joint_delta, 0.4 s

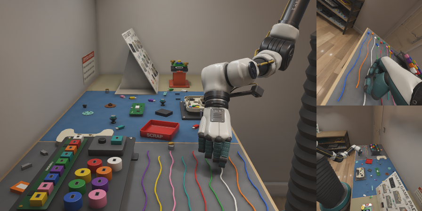R joints 26 11 67 29 -58 -32, 579 -274 6, 5 2 -100, 92 38 5, 5, tips 18 33 106, 18 62 108, 6 44 74, -10 41 66, -21 39 59. Torso joints 438. Base. Camera 1219 -64 372, -81 -49 -31, -52 86 0

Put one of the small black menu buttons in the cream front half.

R500499497500504498500t500500500i500501501m500500500r500500500l500500500 B500500500
